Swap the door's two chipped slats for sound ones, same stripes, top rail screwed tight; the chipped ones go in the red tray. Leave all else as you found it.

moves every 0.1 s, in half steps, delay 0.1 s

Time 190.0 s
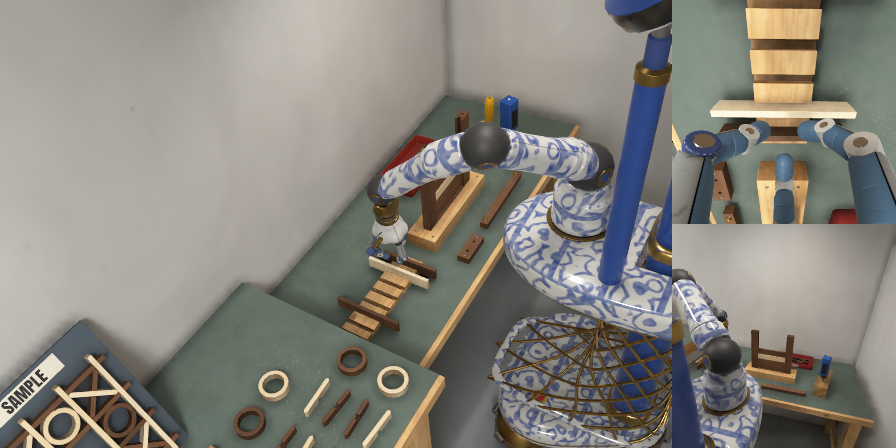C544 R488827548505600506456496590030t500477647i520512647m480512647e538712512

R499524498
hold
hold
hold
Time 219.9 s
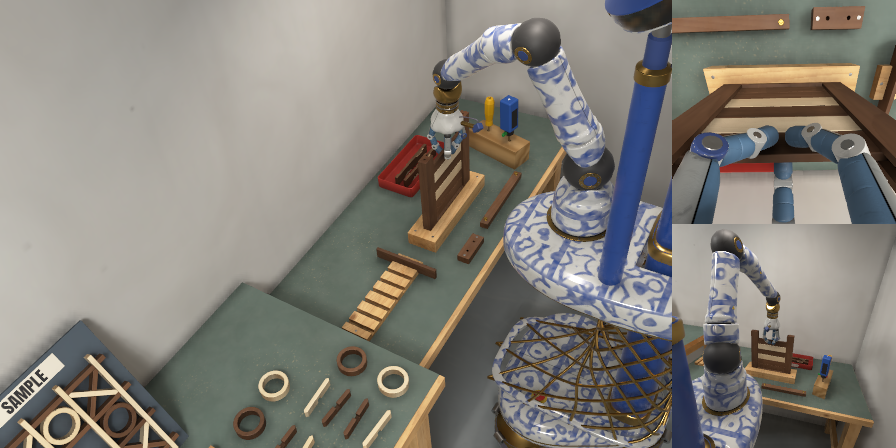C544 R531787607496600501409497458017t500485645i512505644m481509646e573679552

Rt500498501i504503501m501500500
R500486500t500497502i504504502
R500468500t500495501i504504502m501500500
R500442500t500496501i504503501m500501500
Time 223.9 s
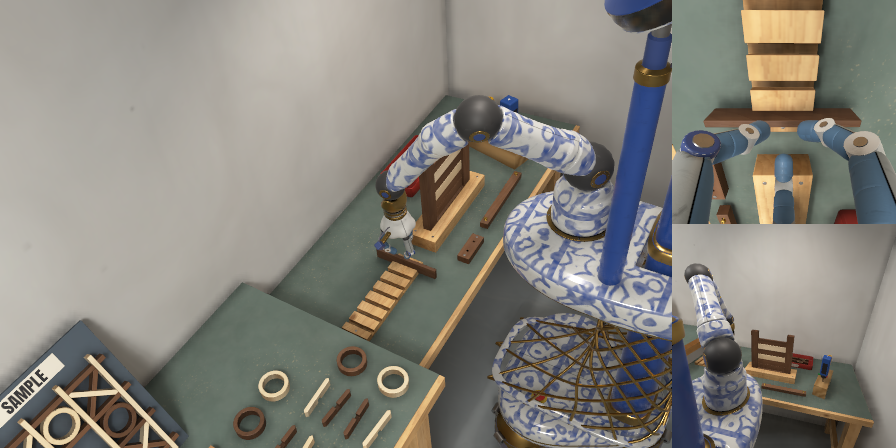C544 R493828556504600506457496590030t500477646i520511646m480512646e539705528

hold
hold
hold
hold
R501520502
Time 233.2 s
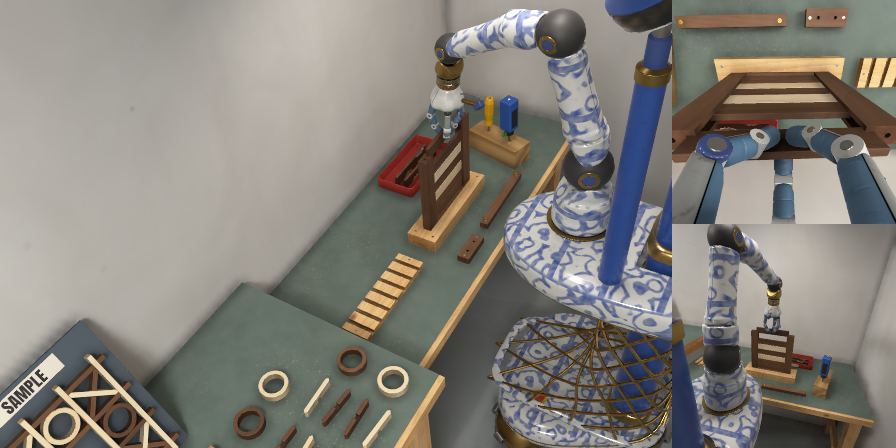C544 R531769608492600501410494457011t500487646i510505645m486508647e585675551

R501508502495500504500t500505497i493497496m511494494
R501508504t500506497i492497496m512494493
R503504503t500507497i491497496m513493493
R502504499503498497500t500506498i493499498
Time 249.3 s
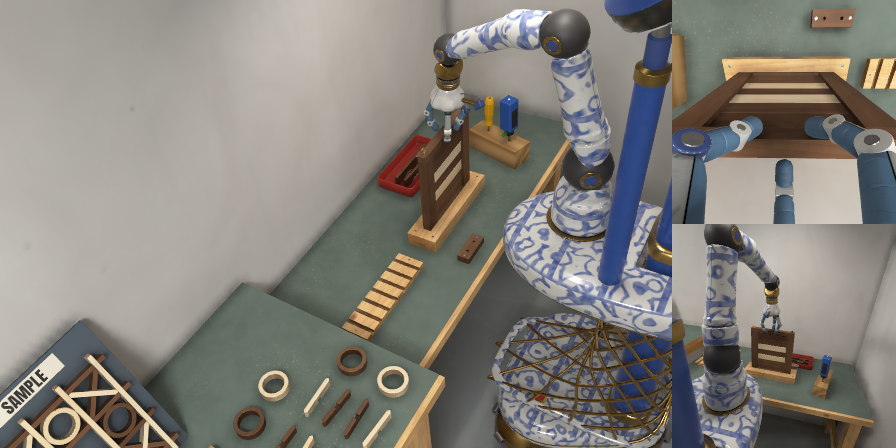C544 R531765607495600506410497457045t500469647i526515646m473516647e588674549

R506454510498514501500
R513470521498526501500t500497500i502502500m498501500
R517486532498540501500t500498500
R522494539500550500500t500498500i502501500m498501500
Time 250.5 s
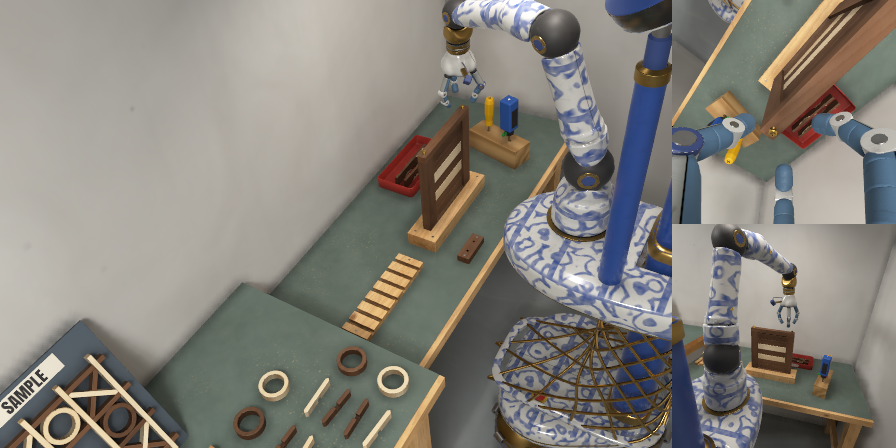C544 R544755628500600506412498548060t500462647i532519647m467519647e581676555

R528506538498556501500t500498500i502501500m498501500
R529508536500556500500t500498500i502501500m498501500e470514516
R531512535500556500500
R531514533501554502500t500498500i502501500
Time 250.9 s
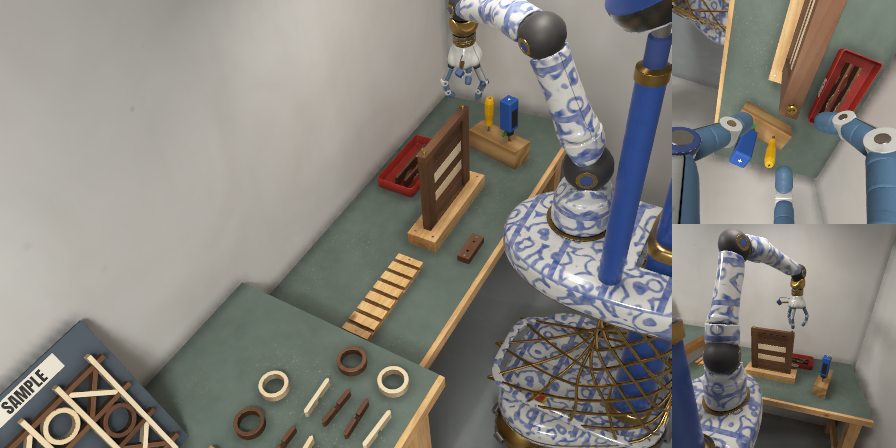C544 R550756636502600504438498579064t500460647i535520647m465520647e575679559

R532518530501554502500
R534522530501556502500m499501500
R533524528501556502500
R535524529501554502500t500499500i501501500m499501500
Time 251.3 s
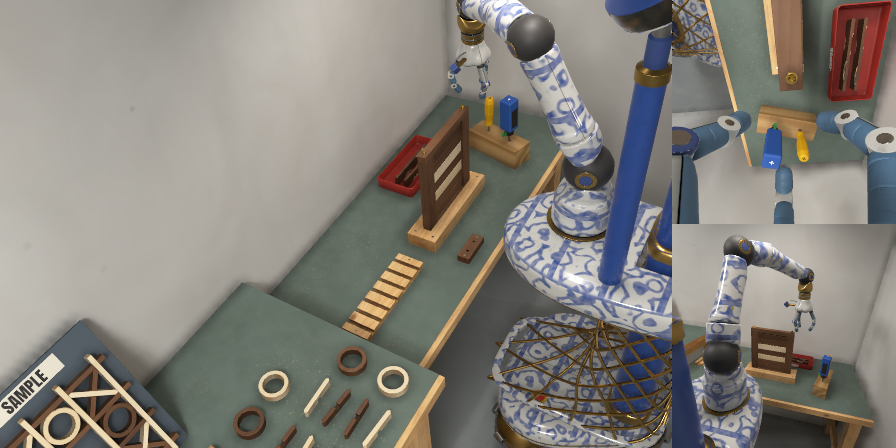C544 R556760642502600503474498597067t500458647i536521647m464521647e571682563

R535524527500554500500
R533524528500554500500t500499500i501501500m499500500
R533524528503556501500
R535524529503556501500t500499500i501500500m499500500e478522526
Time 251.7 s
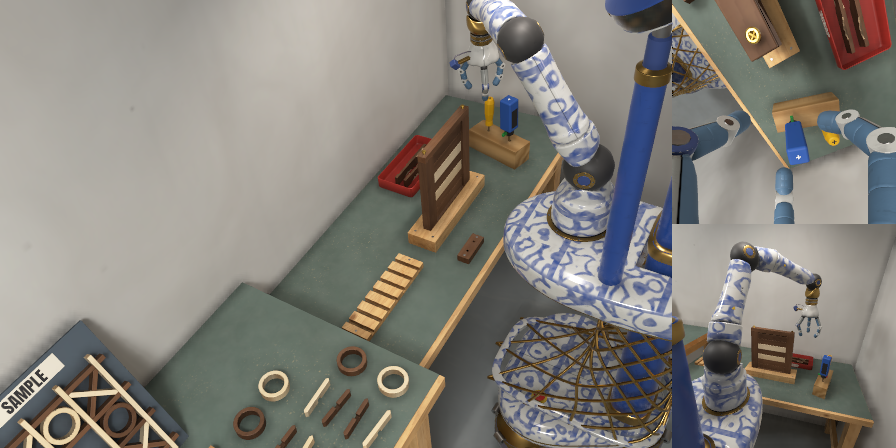C544 R563765648503600501514498599069t500458647i537521647m464521647e567686569

R537524528501556502500e477524529
R533524528501554502500t500499500i501500500m499501500
R533524528501556502500t500499500
R535524527501556502500t500499500i501501500m499501500
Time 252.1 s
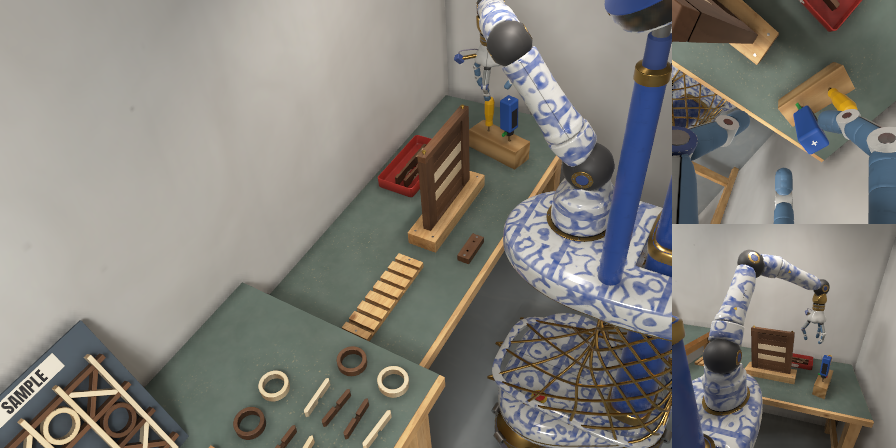C544 R570771654502600501552498585070t500457647i537521646m463521647e563691575

R535524529501554502500t500499500i501501500
R535524529501554502500t500499500m499501500
R533524528501556502500t500499500i501501500
R532524526503554501500t500499500i501501500m498501500
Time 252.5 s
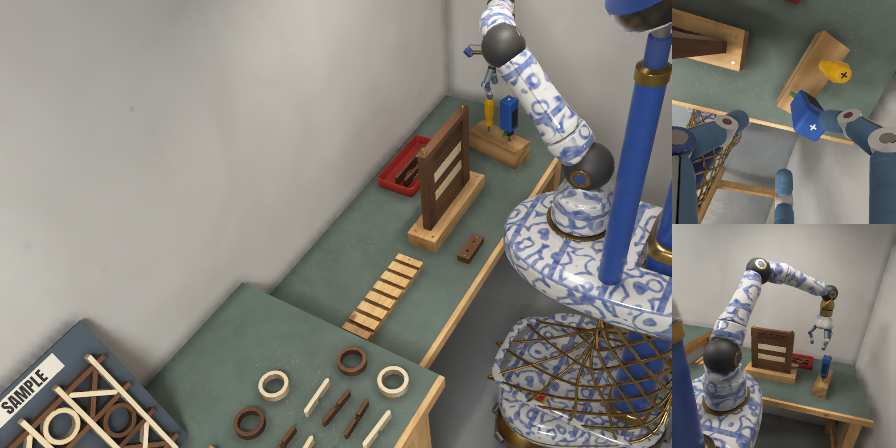C544 R578776660501600500582500557072t500456647i538522646m462522647e562697583

R532522526503552501500t500499500
R529520525500548500500m499500500e495530530
R523516519500536500500i501500500e495526524
R513510512500524500500
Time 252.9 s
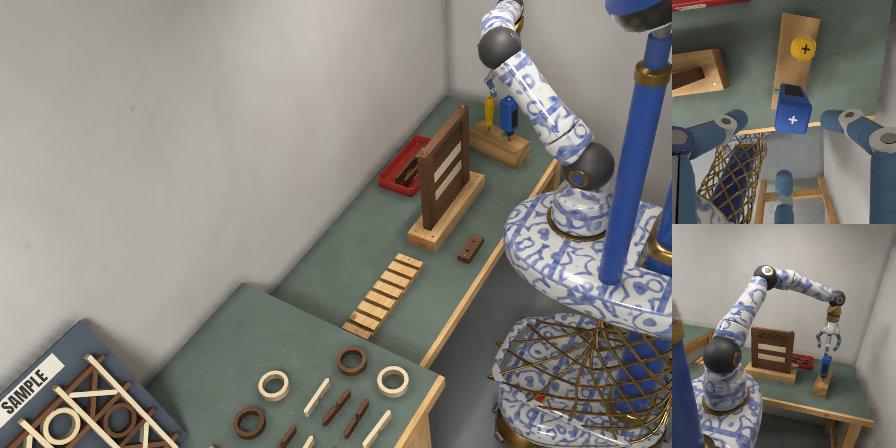C544 R584780665500600499597500524074t500455647i539523646m461523647e561702590

R509504505
hold
hold
hold
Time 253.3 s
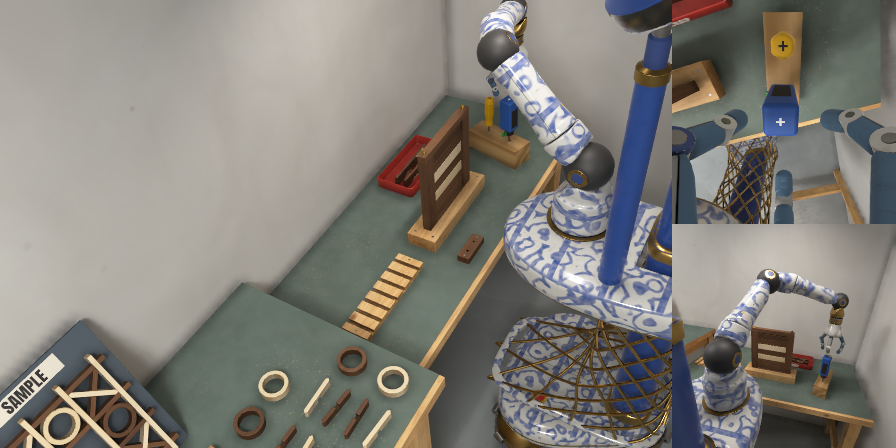C544 R585781666500600499599500517074t500455647i539523646m461523647e561703591

R497516499500502500500
R495536498m501500500
R495558498t500504499i495497499m505497499
R497572499t500502500i498499500m502499500
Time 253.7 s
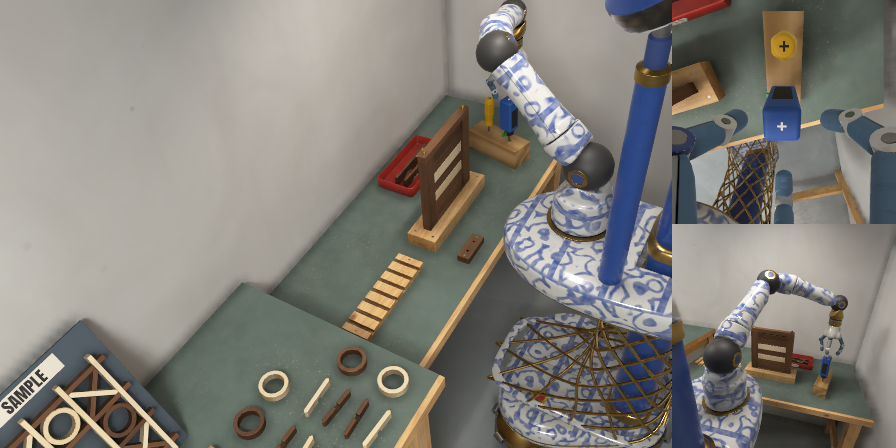C544 R585786666500600499599500516074t500455647i539523646m461523647e560705592

R500584500t500504500i495497500m504497500
R500588500t500509499i489494498m511494498e487536520
R500578500t500501500i499499500m501499500e488534518
R500562500t500506499i493496499m507496499e491528515
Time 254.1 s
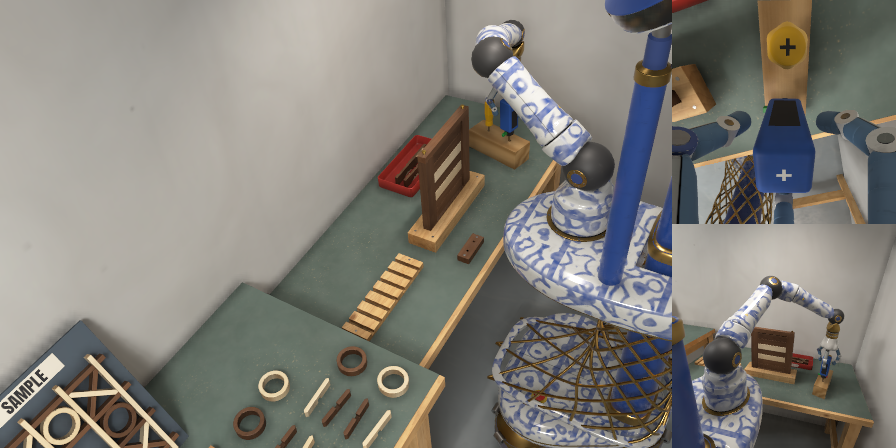C544 R584804666500600499599500516058t500462646i531518645m468518646e558713596

R502546499t500498501i503502501m497502501
R499532498
R500516500
hold
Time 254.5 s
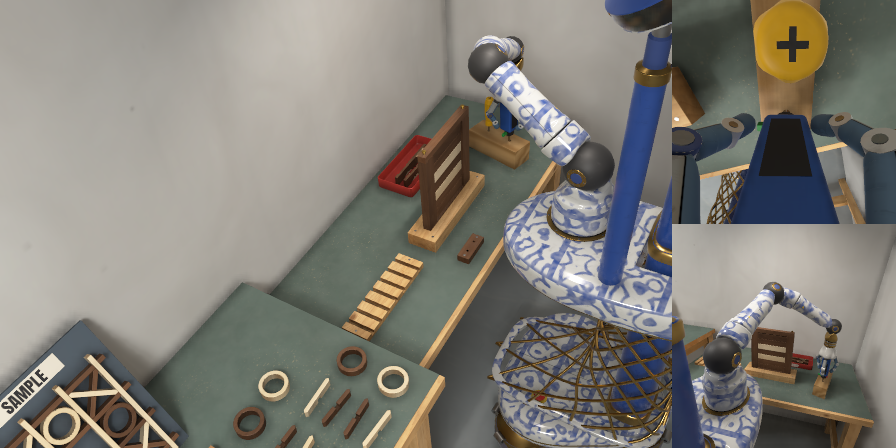C544 R584813666500600499599500516060t500461647i533519646m467519646e557716598

R500500500
Rt500503500i498499500m502499500
Rt500505500i496498500m504497500
Rt500505500
Rt500505500i497498501m504498500
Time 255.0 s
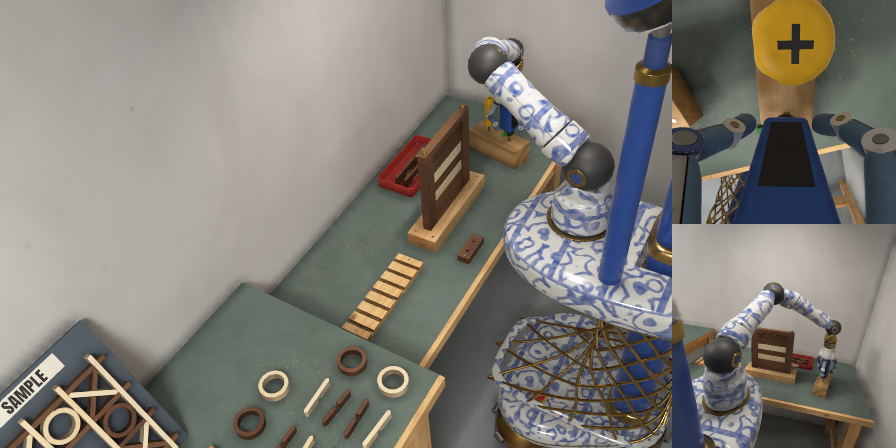C544 R584813666500600500599500516053t500466647i530518646m470517646e557716598

Rt500505500i497498501m504498500
Rt500505500i496498500m504498500
Rt500505500i500499500m504498500
Rt500501500m504498500
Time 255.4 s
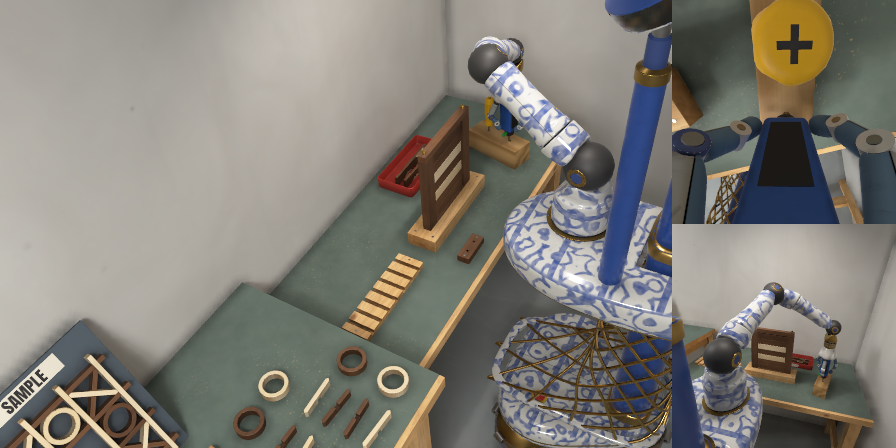C544 R584813666500600500599500516047t500470647i529517647m474515646e557716598

Rm504498500
Rm504497500
Rt500506498i493496498m505497498
Rt500517494i480488492m517490492
Rt500526488i469482484m528484483
Rt500528487i467480481m531482480
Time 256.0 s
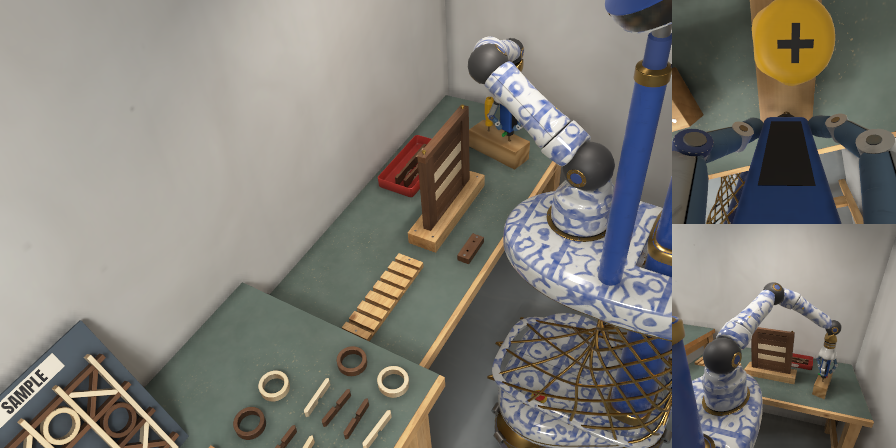C544 R584813666500600499599500516041t500472646i527517646m477513646e557716598

hold
Rt500526488
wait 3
R500478500
R500456500
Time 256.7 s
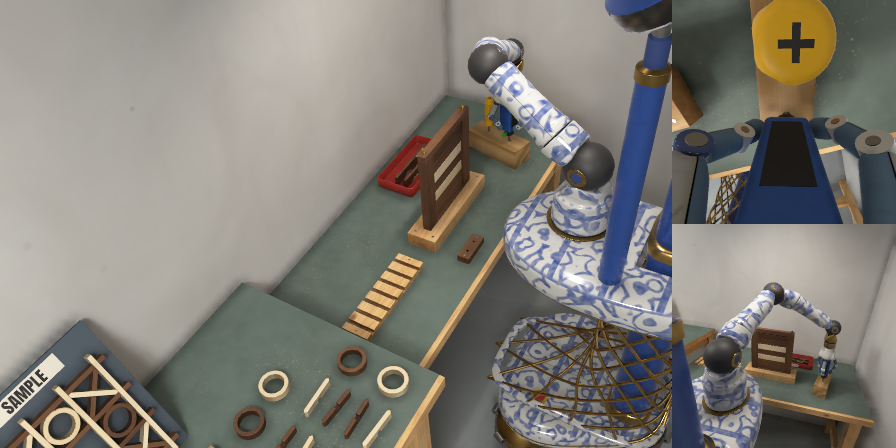C544 R584813666500600499599500516040t500473646i527517646m478513646e557715598

R500432500i469478482m530483481
R500418500
R497418499500498500500
R493430499500494500500
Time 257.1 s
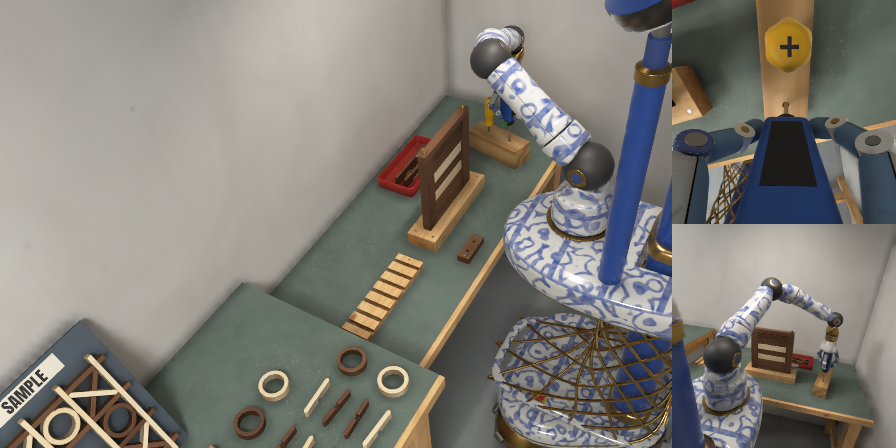C544 R584799666500600500599500516040t500473646i527517646m478513646e559708593

R481450497500486500500e496482480
R469464493500476500500
R455470490500468500500
R450470488500464500500
